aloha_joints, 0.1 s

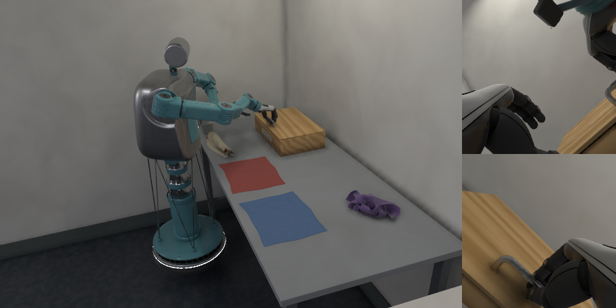R joints 78 -16 -89 61 23 -61 70, 550 209 129, 24 10 -97, 89 37 26, 0, tips 15 41 123, 21 51 125, 5 48 124. L joints 37 71 -87 136 -54 -98 110, 418 348 158, 75 32 -57, -53 -22 -82, 45, tips 15 -16 124, 21 -76 125, 4 -77 125. Torso joints 311. Base. Camera 629 -1866 963, -14 88 -44, 99 12 -8
[0.642, 1.240, -1.510, 2.375, -0.938, -1.711, 1.918, 0.47, 0.015, -0.016, 0.124, 0.021, -0.076, 0.125, 0.004, -0.077, 0.125, 1.361, -0.286, -1.558, 1.061, 0.407, -1.061, 1.215, 0.00, 0.015, 0.041, 0.123, 0.021, 0.051, 0.125, 0.005, 0.048, 0.124, 0.311, 0.000, 0.000, 0.000]

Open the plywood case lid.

[0.642, 1.240, -1.510, 2.376, -0.939, -1.712, 1.918, 0.47, 0.016, -0.016, 0.124, 0.021, -0.076, 0.125, 0.004, -0.077, 0.125, 1.369, -0.287, -1.551, 1.062, 0.415, -1.067, 1.206, 0.00, 0.016, 0.055, 0.118, 0.020, 0.041, 0.121, 0.005, 0.045, 0.122, 0.311, 0.000, 0.000, 0.000]
